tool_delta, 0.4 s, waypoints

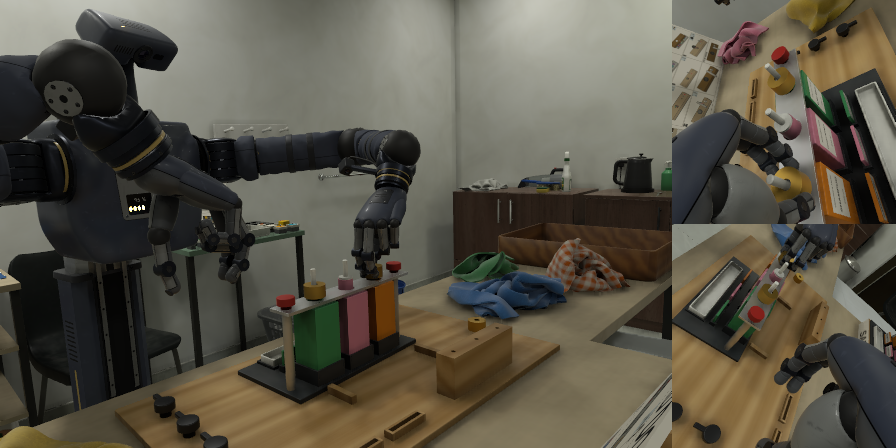R -153 125 521, 0 100 0, 73 0 69, 50, tips 15 14 124, 23 79 126, 6 79 125, -10 41 66, -21 39 59. L 54 194 810, -1 100 0, 46 0 89, 21, tips 24 -28 123, 24 -65 126, 4 -64 125, -10 -43 56, -22 -42 51. Base. Camera 1153, -1 14 99, 100 5 0

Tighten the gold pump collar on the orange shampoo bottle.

R500500500500500500501t500500500i500500500m500500500r500500499l500500500 L501500499500500511486t488465485i497520493m501516492r500501500l501501501
